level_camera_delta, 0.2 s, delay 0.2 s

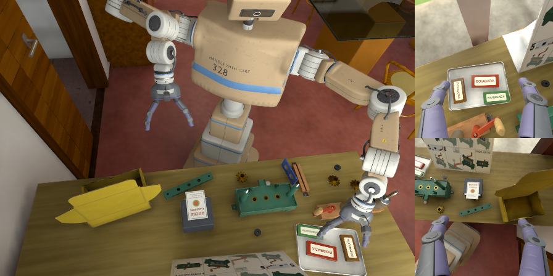R -96 685 519, 7 88 -47, -99 0 -15, 126, tips 0 -74 146, 0 74 147. L 496 866 198, -9 88 -46, -98 1 19, 126, tips 0 74 146, 0 -73 147. Base. Camera 1047, 4 82 56, 100 -5 0

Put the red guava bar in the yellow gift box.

R500500500 L500597504502501500500i500500500 B500500500
